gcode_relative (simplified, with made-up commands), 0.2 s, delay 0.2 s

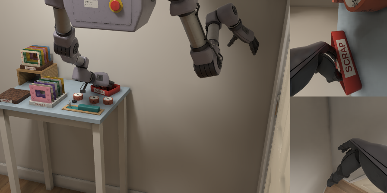R 535 -443 341, 46 15 -87, 13 -99 -10, 96, tips 15 -12 123, 26 105 124, 5 106 125, -16 106 122, -40 102 103. L 588 298 24, 79 21 -57, -26 97 0, 47, tips 15 -14 124, 23 -76 125, 5 -76 125, -12 -42 56, -28 -40 50. Base. Camera -1211 -495 816, 88 27 -40, 29 -96 1

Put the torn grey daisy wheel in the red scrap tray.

T2 G91 G1 X0.0 Y0.0 Z0.0 A0.0 B0.0 C0.0 S56.1
T2 M100 (thumb) -0.9 4.1 0.0
T2 M100 (index) 0.1 -3.7 0.0
T2 M100 (middle) 0.0 -3.7 0.0
